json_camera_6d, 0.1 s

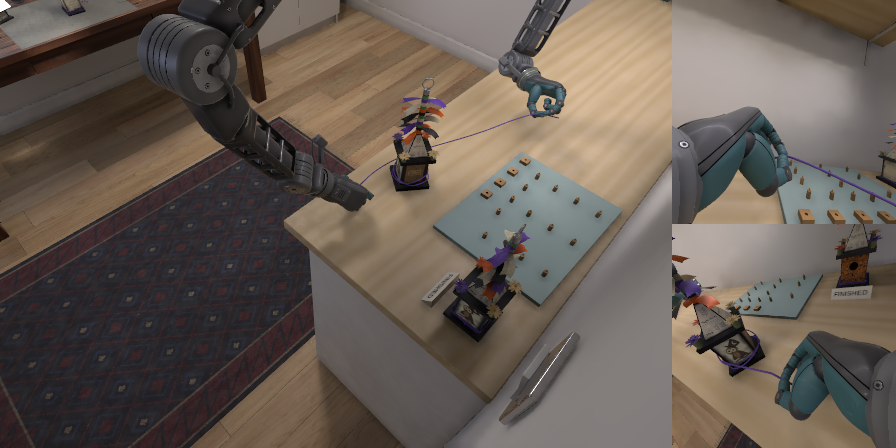R 59 -88 1053, 26 -14 96, 82 55 -14, 0, tips 18 39 106, 20 49 107, 7 45 63, -11 43 56. L 549 -277 1110, -20 96 -20, -71 0 70, 0, tips 17 -39 106, 20 -48 107, 7 -45 63, -10 -43 56. Base. Camera 1612, 1 -62 -79
{"right": {"position": [0.059, -0.088, 1.053], "rotation": [0.508, -0.823, -0.255, 0.823, 0.551, -0.139], "gripper": 0.000, "thumb": [0.018, 0.039, 0.106], "index": [0.020, 0.049, 0.107], "middle": [0.007, 0.045, 0.063], "ring": [-0.011, 0.043, 0.056]}, "left": {"position": [0.549, -0.277, 1.110], "rotation": [-0.675, -0.279, -0.683, -0.710, -0.004, 0.704], "gripper": 0.000, "thumb": [0.017, -0.039, 0.106], "index": [0.020, -0.048, 0.107], "middle": [0.007, -0.045, 0.063], "ring": [-0.010, -0.043, 0.056]}, "base": [0.000, 0.000, 0.000]}

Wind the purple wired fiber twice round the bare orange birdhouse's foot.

{"right": {"position": [0.059, -0.088, 1.054], "rotation": [0.506, -0.823, -0.257, 0.823, 0.550, -0.140], "gripper": 0.000, "thumb": [0.019, 0.047, 0.102], "index": [0.022, 0.041, 0.101], "middle": [0.007, 0.045, 0.063], "ring": [-0.011, 0.043, 0.056]}, "left": {"position": [0.549, -0.277, 1.111], "rotation": [-0.676, -0.281, -0.682, -0.709, -0.004, 0.705], "gripper": 0.000, "thumb": [0.018, -0.048, 0.102], "index": [0.021, -0.041, 0.102], "middle": [0.007, -0.045, 0.063], "ring": [-0.010, -0.043, 0.056]}, "base": [0.000, 0.000, 0.000]}
